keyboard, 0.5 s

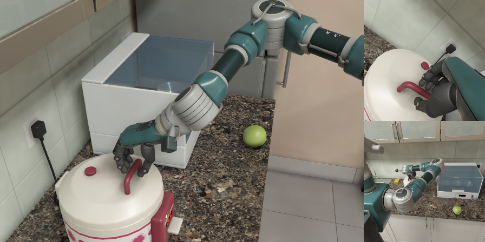R -112 551 660, -17 98 5, -95 -18 26, 21, tips 15 28 124, 21 65 125, 4 65 125, -12 65 122, -27 69 110. Camera 1687, 0 54 84, 100 0 0

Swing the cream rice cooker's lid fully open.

> a2 f14 w1 x21 thumb 5 40 -21 index -1 -22 -10 middle 1 -11 -5 ring 1 -7 -2 little 0 -6 0
